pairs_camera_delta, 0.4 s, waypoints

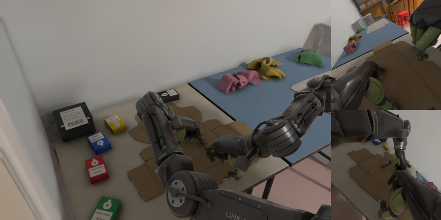R 156 166 719, -5 78 62, -65 -50 57, 32, tips 16 14 108, 16 79 109, 6 44 74, -10 40 66, -21 39 60. L 82 127 847, 16 89 42, -83 36 -43, 72, tips 13 15 122, 14 -102 125, 7 -44 74, -10 -40 66, -21 -39 60. Base. Camera 616, -3 -81 -59

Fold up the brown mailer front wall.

R: position x=-1 y=+4 z=+4 rotation rx=-0.1 ry=+0.0 rz=+0.0 grip=+1 thumb thumb_x=+0 thumb_y=-1 thumb_z=+1 index index_x=+0 index_y=+0 index_z=+0 middle middle_x=+0 middle_y=+0 middle_z=+0 ring ring_x=+0 ring_y=+0 ring_z=+0 little little_x=+0 little_y=+0 little_z=+0 | L: position x=+4 y=+14 z=+6 rotation rx=-1.1 ry=+0.3 rz=-0.1 grip=-15 thumb thumb_x=+2 thumb_y=-10 thumb_z=+3 index index_x=+1 index_y=+5 index_z=+1 middle middle_x=+0 middle_y=+0 middle_z=-5 ring ring_x=+0 ring_y=-1 ring_z=-4 little little_x=+0 little_y=-1 little_z=-4 | base forward=+0 left=+0 turn_left=+0.0
